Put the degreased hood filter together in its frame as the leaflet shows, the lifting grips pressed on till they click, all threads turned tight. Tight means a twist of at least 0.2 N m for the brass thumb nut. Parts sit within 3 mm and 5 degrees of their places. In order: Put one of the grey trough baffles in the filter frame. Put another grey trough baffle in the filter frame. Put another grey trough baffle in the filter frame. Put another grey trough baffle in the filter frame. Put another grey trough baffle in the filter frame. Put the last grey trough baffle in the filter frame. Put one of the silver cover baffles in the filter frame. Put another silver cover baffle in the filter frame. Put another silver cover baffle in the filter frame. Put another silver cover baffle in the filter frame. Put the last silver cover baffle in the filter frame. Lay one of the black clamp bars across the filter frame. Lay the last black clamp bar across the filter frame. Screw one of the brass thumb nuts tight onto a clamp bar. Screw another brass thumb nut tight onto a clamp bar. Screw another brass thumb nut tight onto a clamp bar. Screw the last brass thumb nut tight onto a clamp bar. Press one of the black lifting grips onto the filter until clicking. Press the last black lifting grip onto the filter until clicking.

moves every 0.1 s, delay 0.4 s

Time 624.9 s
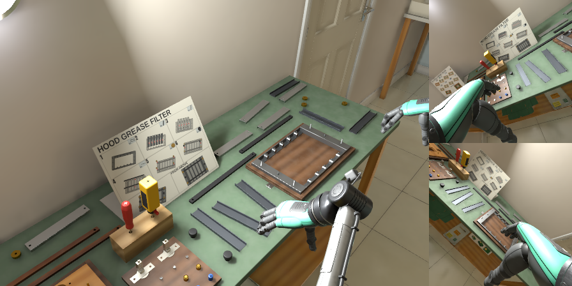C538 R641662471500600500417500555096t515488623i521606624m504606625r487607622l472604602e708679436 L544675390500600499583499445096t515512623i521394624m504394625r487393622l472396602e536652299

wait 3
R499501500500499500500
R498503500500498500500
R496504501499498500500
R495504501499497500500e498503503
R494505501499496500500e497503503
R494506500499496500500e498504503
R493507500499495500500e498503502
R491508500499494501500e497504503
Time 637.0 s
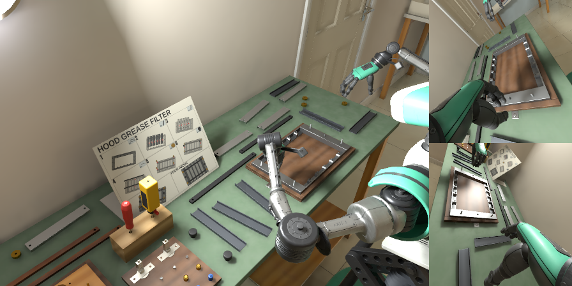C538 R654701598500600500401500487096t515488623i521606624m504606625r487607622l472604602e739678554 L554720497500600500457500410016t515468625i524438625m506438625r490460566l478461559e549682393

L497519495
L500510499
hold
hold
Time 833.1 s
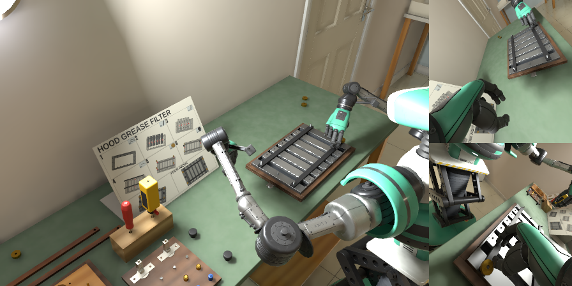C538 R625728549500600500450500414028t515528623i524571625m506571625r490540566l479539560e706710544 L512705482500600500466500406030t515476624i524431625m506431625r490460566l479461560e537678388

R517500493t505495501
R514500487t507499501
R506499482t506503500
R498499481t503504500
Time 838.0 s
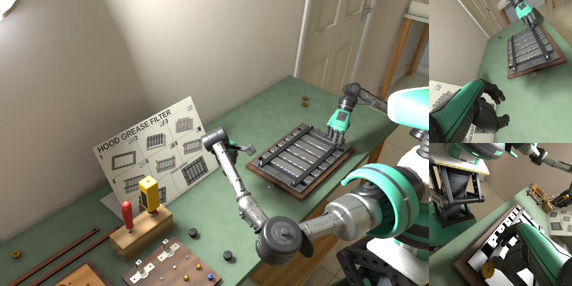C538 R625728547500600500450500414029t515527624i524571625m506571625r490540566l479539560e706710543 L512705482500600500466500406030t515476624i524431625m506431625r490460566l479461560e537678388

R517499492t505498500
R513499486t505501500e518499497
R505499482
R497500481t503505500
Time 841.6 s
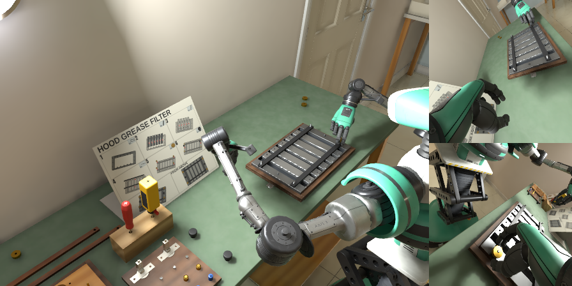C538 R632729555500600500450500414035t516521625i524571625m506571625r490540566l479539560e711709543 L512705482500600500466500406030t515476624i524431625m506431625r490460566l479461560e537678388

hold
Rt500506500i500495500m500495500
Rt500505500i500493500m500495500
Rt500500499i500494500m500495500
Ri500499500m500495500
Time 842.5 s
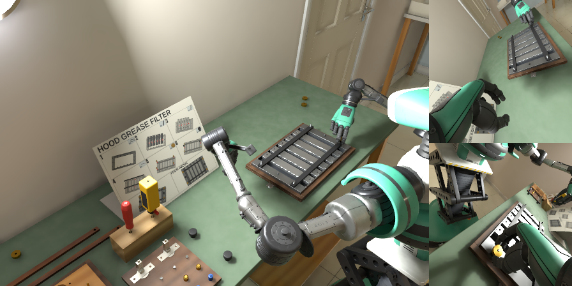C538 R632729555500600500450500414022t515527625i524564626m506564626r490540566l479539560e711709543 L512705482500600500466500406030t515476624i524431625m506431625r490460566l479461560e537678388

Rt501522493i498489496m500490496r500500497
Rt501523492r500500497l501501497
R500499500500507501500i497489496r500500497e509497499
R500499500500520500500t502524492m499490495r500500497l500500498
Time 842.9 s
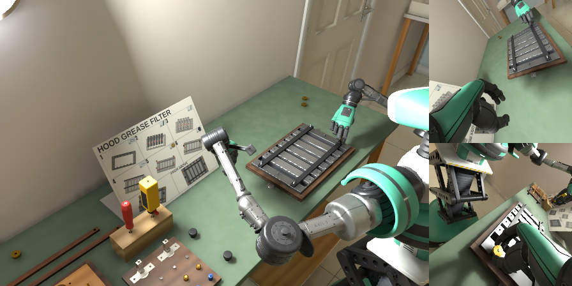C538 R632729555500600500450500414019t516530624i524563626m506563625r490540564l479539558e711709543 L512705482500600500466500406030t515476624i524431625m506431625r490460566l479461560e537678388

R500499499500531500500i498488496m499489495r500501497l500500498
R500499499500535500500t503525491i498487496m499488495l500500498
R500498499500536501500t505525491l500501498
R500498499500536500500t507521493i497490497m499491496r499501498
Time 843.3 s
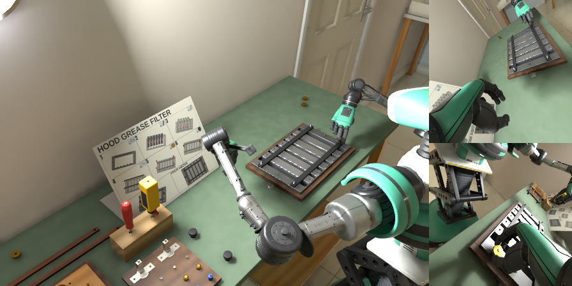C538 R632729555500600500447500415019t515530624i524562625m507563625r490540560l479540555e712709543 L512705482500600500466500406030t515476624i524431625m506431625r490460566l479461560e537678388

R500498499500535500500l500501499
R499498499500535500500m500491496r500501499l500501499
R499498499501532501500t509524492i497489496m500490495r500502499
R499498499501526501500t509527491i497488496m500488495
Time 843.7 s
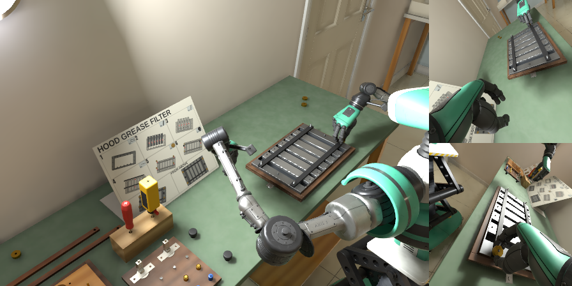C538 R632729555500600500415500448017t512530624i525561625m506563625r490541558l479540552e723708540 L513705482500600500466500406030t515476624i524431625m506431625r490460566l479461560e537678388

R499498500500519500500t510529489i497487495m500486494
R499498500500514500500
R499498501500509500500t512529489
hold
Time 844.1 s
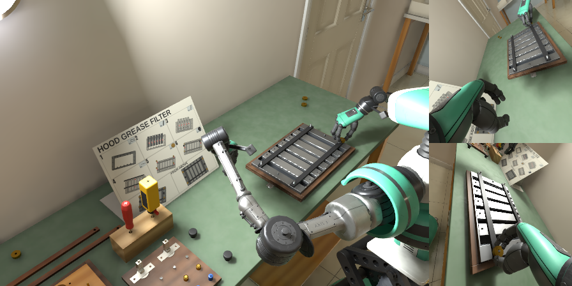C538 R632729554500600500400500493017t511530624i524561625m506563625r490542556l478541551e733706536 L513705482500600500466500406030t515476624i524431625m506431625r490460566l479461560e537678388

R499498501500502500500
Rt514530488i497487495
hold
R500498500500502500500t514531487i497486494m499485493
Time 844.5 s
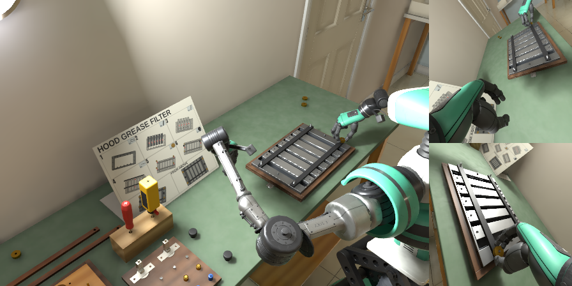C538 R632729554500600500401500514017t510530624i524561625m506563625r490543556l478541551e735705535 L512705482500600500466500406030t515476624i524431625m506431625r490460566l479461560e537678388

R500498500500512500500t514532486
R499498500500522500500t514532486i497485494
R499498500500524500500t514532486
R499498500500521500500
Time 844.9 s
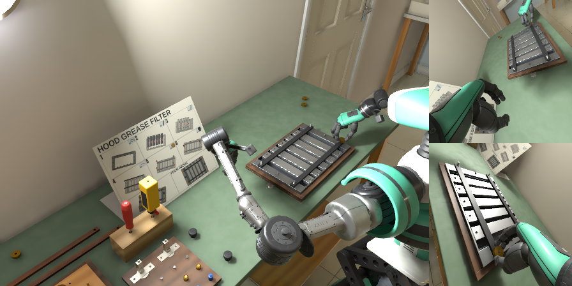C538 R632729554500600500401500515017t511530624i524561625m506563625r490543556l478541551e735705535 L513705482500600500466500406030t515476624i524431625m506431625r490460566l479461560e537678388

R499498500500517500500
R499498500500513499500t516532486m499484492
hold
R499499499500503500500
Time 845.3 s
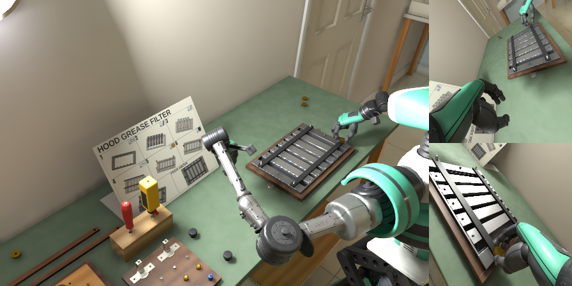C538 R632729554500600500407500537017t511531624i525561625m506563625r490543556l478541551e735705535 L513705482500600500466500406030t515476624i524431625m506431625r490460566l479461560e537678388

R499499499t517533486
hold
hold
R499499499499504499500t518533485m500486493
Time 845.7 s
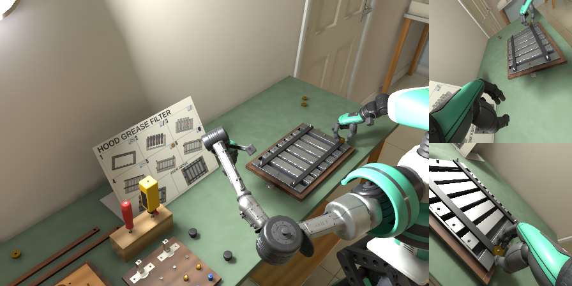C538 R632729555500600500415500553017t511530624i525561625m506563625r490543556l478541551e734706535 L513705483500600500466500406030t515476624i524431625m506431625r490460566l479461560e537678388

R499499499499509499500
R498499498500514499500
R498499498500517500500
R498499498500516500500t519533485i496484493m498485493
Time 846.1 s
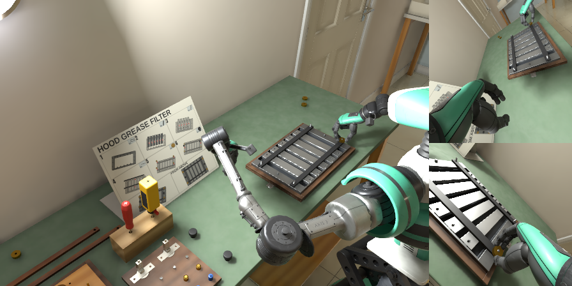C538 R632729555500600501415499553017t511530624i525561625m506562625r490543556l478541551e734706535 L513705483500600500466500406030t515476624i524431625m506431625r490460566l479461560e537678388

R498499498500512500500e491502504
R499499500500507499500t507530487
Rt489509497i499490497m500488495
hold
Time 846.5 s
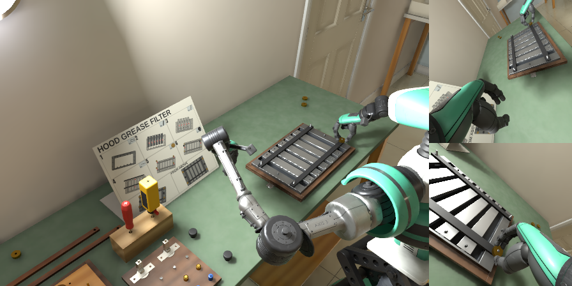C538 R632729555499600500427499568017t514530624i524561625m507563625r490543556l478541551e732707536 L513705483500600500466500406030t515476624i524431625m506431625r490460566l479461560e537678388

Rt490508497i499490497
Rt491511495i499488495m499487494
Ri499487495
R501499499500500500500
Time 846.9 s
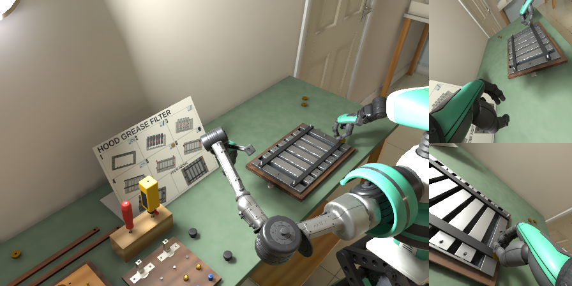C538 R631728555499600500433499574000t529552617i522555623m506558624r490543556l478541551e729708537 L512705483500600500466500406030t515476624i524431625m506431625r490460566l479461560e537678388

Rm500487494
Rt491511494i497488496m500487494
Rt491511493
hold
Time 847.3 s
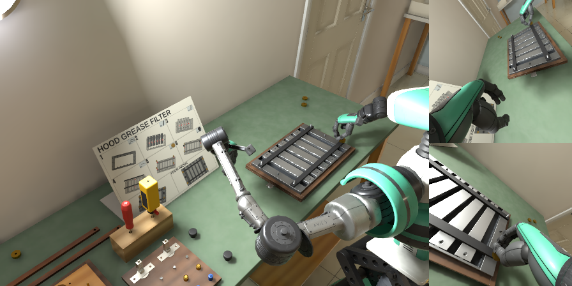C538 R631728555499600500433499574000t529552618i523556624m506558624r490543556l478541551e729708537 L512705483500600500466500406030t515476624i524431625m506431625r490460566l479461560e537678388

Rt492505496i500491497m498490495r500501498l500501499
Rt491497500i501496499m499494497l500501498
Rt490490503i501500501m499498499r500501498
R501499499500500500500t490487504i501503502m500499500r499500500l500500501
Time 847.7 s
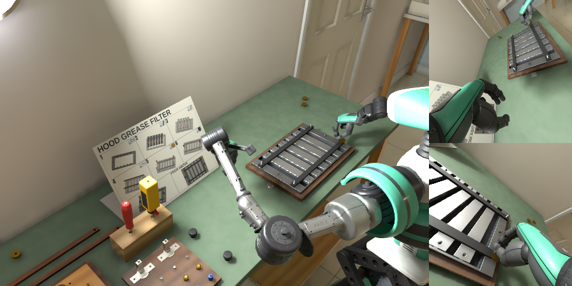C538 R631728556498600501433498574000t527551618i520555625m507556624r490543556l478541551e729708537 L512705483500600500466500406030t515476624i524431625m506431625r490460566l479461560e537678388

Rm500499500r500499503l501499503
Rr500498504l501498504
Rt497493503i501499500r500499504
Rt497495503i501498499r500499503l501499502
Rl501500502
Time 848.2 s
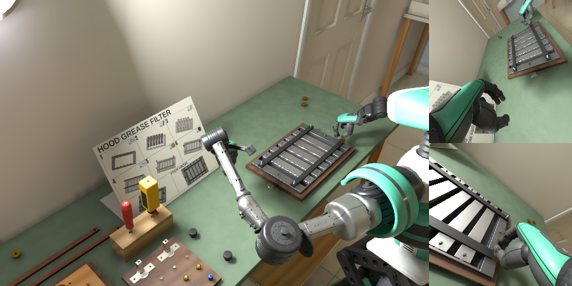C538 R630727555498600501433498574000t523547618i522558626m506557625r490544554l478542549e729708537 L512705482500600500466500406030t515476624i524431625m506431625r490460566l479461560e537678388

Rt497495503i500500499m500501500r500500502
Rt497488503i500506500m500506500r500500502l500500502
Rt497482503i501513500m500511500r500501503
Rt497480503i501513500m500512500r500500502l500500502
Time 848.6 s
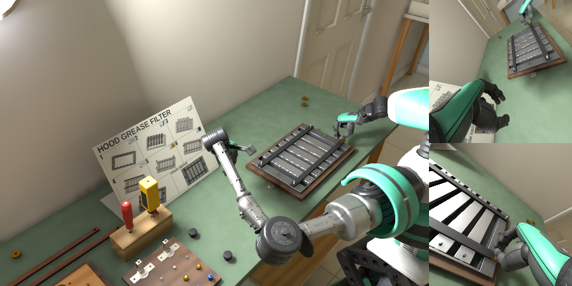C538 R630727555497600501433497574000t519543620i523557626m507557625r490542559l479540554e729708537 L512705482500600500466500406030t515476624i524431625m506431625r490460566l479461560e537678388

Rt497479504r500500502
Rt496480504r500500502l500500502
Rt496480504r500500502
Rt496480503r500499501
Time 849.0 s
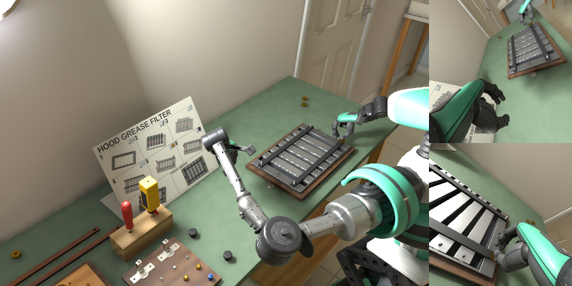C538 R630727556497600501433497574012t518538621i524565626m507565625r490542562l478540556e729708537 L512705482500600500466500406030t515476624i524431625m506431625r490460566l479461560e537678388

Rt496480503r500499501l500499501
Rt496480502
Rt498487501r500499501
Rt501506500i500499500l501500501
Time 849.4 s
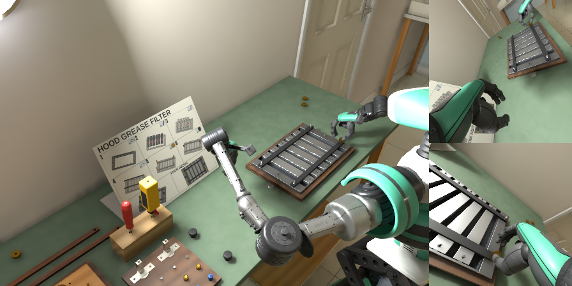C538 R630726556497600501433497574027t516530623i524571626m507571625r490542565l478540558e729708537 L512705482500600500466500406030t515476624i524431625m506431625r490460566l479461560e537678388

Rt502511499
R500500500t502510499
Rt501503499i500503499m500502500 Lt500503500i500497500m500496500
R501499500i500503500 Lt500504500i500495500m500495500
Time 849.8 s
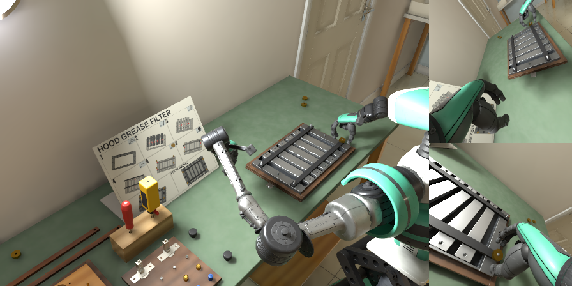C538 R631728555498600501433498574045t513511625i524571626m507571625r490540566l478539559e729708537 L513705482500600500466500406030t515476624i524431625m506431625r490460566l479461560e537678388

R501497499500500499500 L500498500i500496500
R501491499 L500493500
R503485501500498500500 L500485500
R514479509500494500500 L500470500
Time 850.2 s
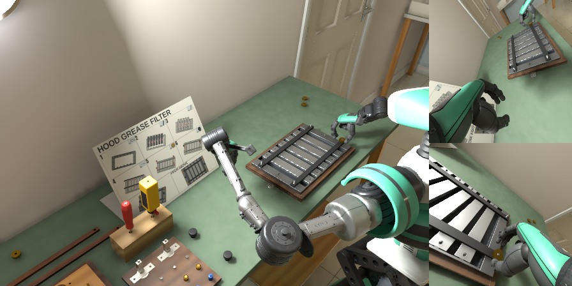C538 R631728555498600501433498574036t515521624i524572625m507572625r490540566l479539560e729708537 L512705482500600500466500406033t515477624i524429625m506429625r490460566l479461560e537678388

R528476517500489499500 L501456500
R543476526499484499500 L501443500
R552480531499480500500 L501437500
R556482535500479500500 L501439500499500499500
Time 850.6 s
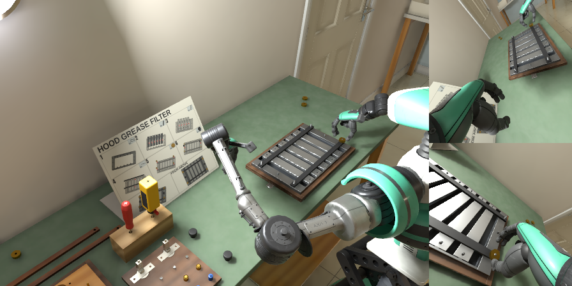C538 R632724556499600501432499573037t515521624i524573626m507573625r490540566l479539560e729707538 L512701482500600500466500406038t515479624i524426626m506426625r490460566l479461560e537678389

R556482535500479500500 L501447500
R556481535500479500500 L500462500e496488527
R555481534500479500500 L499476500
R550483531500480499500 L500489500
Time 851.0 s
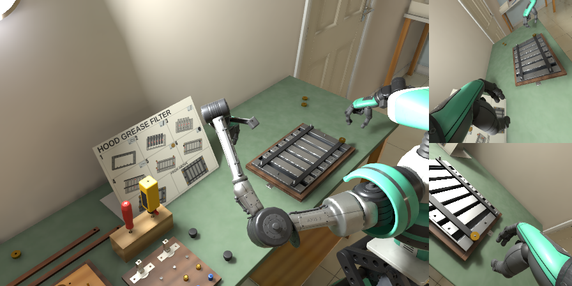C538 R649715566500600500416500555037t515521624i524573626m507573625r490540566l479539560e745695532 L512678482500600501466501406038t515479624i524426626m506426625r490460566l479461560e533680399

R543487526500482499500
R531492518500487499500 L500499501
R520495511500492499500
R509498504500496499500
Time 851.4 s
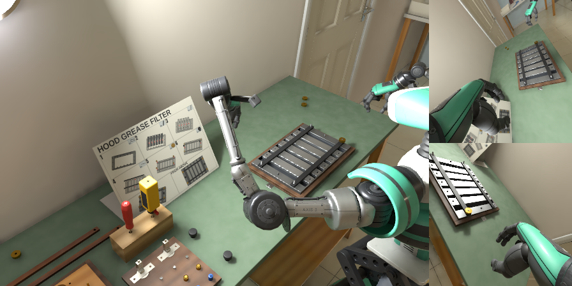C538 R669708578500600500405500532037t515521624i524573626m507573625r490540566l479539560e756677522 L512665482500600500466500406038t515479624i524426626m506426625r490460566l479461560e531676411

hold
L500500499
hold
hold
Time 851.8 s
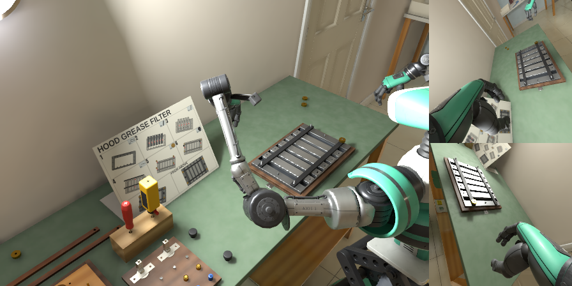C538 R683704587500600501401500512037t515521624i524573626m507573625r490540566l479539560e755680523 L512664483500600500466500406038t515479624i524426626m506426625r490460566l479461560e531675412

B500501500
B499504499
B497508498
B495512497
B493517496
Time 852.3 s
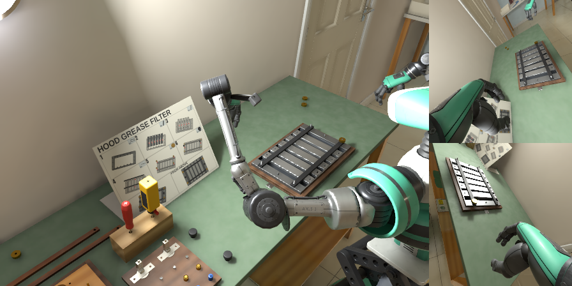C538 R683704587501600501401501512037t515521624i524573626m507573625r490540566l479539560e755681524 L512664482500600500466500406038t515479624i524426626m506426625r490460566l479461560e531675412

B491522495
B490526494
B489529494
B488533493
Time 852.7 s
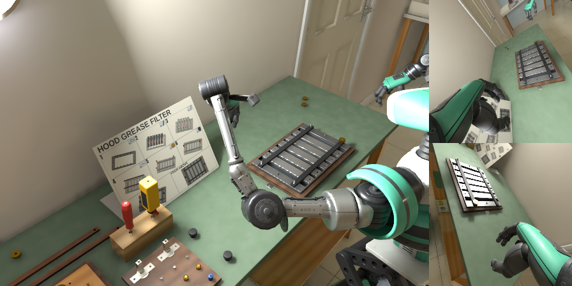C538 R682704585501600501401501512037t515521624i524573626m507573625r490540566l479539560e753681521 L511664481500600499465499406038t515479624i524426626m506426625r490460566l479461560e529675410

B486537491
B484541490
B483544490
B482547490
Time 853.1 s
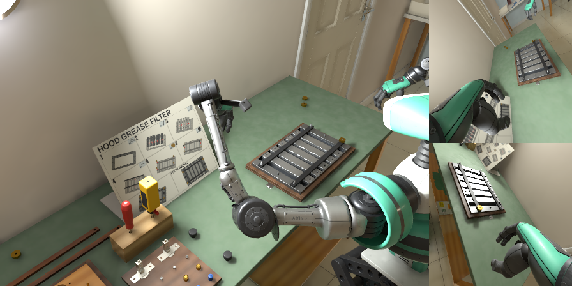C538 R678704576501600501401501514037t515521624i524573626m507573625r490540566l479539560e748681511 L505664474500600500464500407038t515479624i524426626m506426625r490460566l479461560e522675404

B482550489
B480552488
B480554487
B479556487
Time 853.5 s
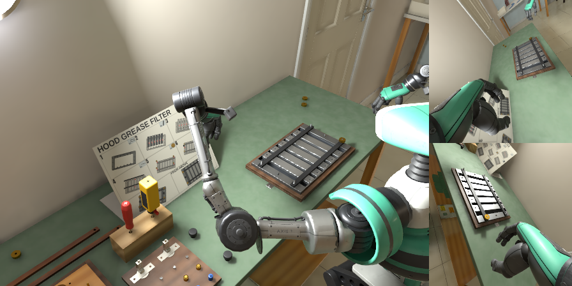C538 R671704561501600501401501516037t515521624i524573626m507573625r490540566l479539560e740681495 L496664465500600499462499408038t515479624i524426626m506426625r490460566l479461560e511675393

B479557487
B478558487
B478559487
B478559487
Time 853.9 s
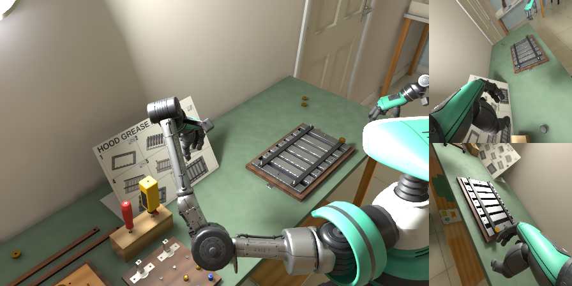C538 R661704544501600501402501520037t515521624i524573626m507573625r490540566l479539560e728681475 L483664453500600499458499409038t515479624i524426626m506426625r490460566l479461560e496675381

B478558487
B478558487
B478558487
B479557487
